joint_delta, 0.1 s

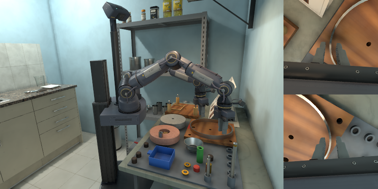R joints 2 58 -48 59 24 64 -46, 570 -450 85, 0 0 -100, 14 -99 0, 24. L joints -43 85 -4 34 -16 72 55, 540 -222 87, 10 1 -99, 13 -99 0, 24. Torso joints 547. Base. Camera 180 -1244 503, -2 97 -25, 100 1 -5

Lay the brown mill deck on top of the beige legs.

R506512508508504479498500 L504511498508499481502500 B500500500
